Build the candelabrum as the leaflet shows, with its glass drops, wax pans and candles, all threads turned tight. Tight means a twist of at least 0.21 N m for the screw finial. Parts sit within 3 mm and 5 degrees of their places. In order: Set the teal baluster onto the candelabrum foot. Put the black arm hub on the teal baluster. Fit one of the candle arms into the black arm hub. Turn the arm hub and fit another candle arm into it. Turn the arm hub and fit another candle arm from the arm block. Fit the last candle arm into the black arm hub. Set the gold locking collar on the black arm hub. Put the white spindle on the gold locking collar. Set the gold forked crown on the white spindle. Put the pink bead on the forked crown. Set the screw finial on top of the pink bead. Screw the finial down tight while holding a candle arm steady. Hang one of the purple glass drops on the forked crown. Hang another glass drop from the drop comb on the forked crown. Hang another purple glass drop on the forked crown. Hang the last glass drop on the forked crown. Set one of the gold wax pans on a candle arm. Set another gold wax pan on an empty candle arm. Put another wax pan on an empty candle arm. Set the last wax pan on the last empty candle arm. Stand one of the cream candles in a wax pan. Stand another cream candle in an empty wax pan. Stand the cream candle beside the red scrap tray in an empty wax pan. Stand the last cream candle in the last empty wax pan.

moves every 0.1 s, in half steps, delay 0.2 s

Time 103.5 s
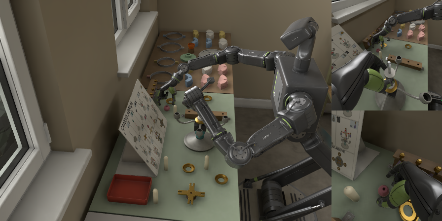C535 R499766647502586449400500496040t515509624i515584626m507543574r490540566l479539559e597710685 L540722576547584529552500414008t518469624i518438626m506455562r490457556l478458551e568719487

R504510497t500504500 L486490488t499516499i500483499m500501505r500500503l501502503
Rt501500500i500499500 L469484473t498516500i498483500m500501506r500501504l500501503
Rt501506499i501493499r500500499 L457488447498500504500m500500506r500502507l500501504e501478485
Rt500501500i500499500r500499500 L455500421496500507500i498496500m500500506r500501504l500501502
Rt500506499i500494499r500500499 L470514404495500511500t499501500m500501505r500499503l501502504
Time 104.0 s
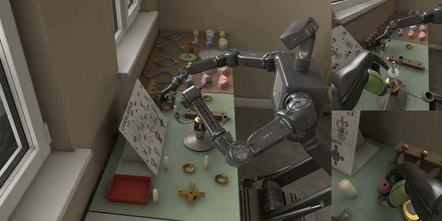C535 R500772647502586449400500496033t515513624i515579626m507543574r490540566l479539559e596713684 L537720574547584528552500414029t517483624i517423626m506456566r490458559l478459553e568718487

Rt499499500i499503500r500500501 L487524397493500510500m500501504r500500502
Ri500503500 L497530395492500512500r500500502l501501503
L496532397492500512500m500500501
L497538400492500512500r500501501l500500501
L496542402492500512500r500501501
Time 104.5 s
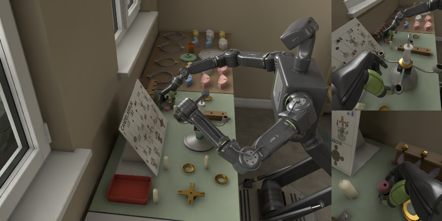C535 R500772647502586449400500496028t515517624i515576625m507543574r490540566l479539559e597713684 L529724551541588525552500415035t515488624i515419626m506456573r490459564l479461558e575716474

L497546404492500512500
L496548406492500512500r500500501
R502498501 L497554409492502512500e545498464
L498558411492502512500e540496469
L497560413492500512500e539496472
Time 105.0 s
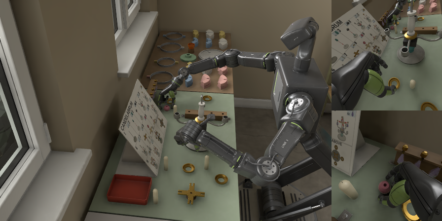C535 R500772647502586449400500496030t515515624i515579625m507543574r490540566l479539559e596713684 L527738521529594518552500415035t515488624i515419626m506456574r490460566l479461559e588717462

L496560415494500512500
L498562416494500512500
L498560420492500512500
L498556441494500508500
L501546467496502504500
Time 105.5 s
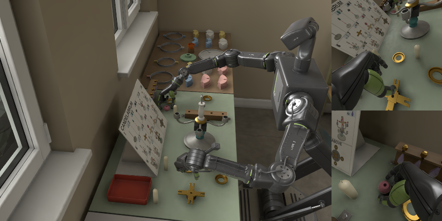C535 R500772647502586449400500496030t515515624i515579625m507543574r490540566l479539559e596713684 L525755497519597512552501414035t515488624i515419626m506456574r490460566l479461559e599716454

L502526487
L501506498499500502500
hold
hold
hold
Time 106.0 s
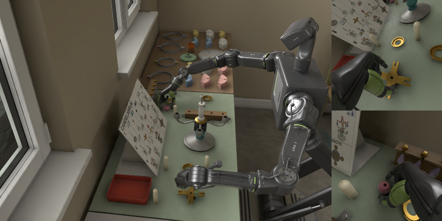C535 R500772647502586449400500497030t515515624i515579625m507543574r490540566l479539559e596713684 L524765488515598509551500414035t515488624i515419626m506456574r490460566l479461559e601718453

hold
R501498503 L501496503
L502496505
hold
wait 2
L502514501
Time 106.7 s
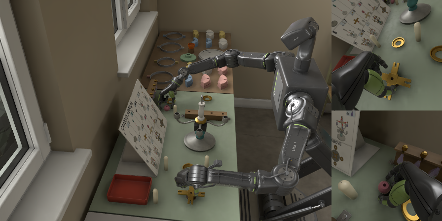C535 R499772647502586449400500497030t515515624i515579625m507543574r490540566l479539559e596713684 L524765489515599509551500414035t515488624i515419626m506456574r490460566l479461559e601718453

L503528499
L502528501
L502518501
L502508501
hold
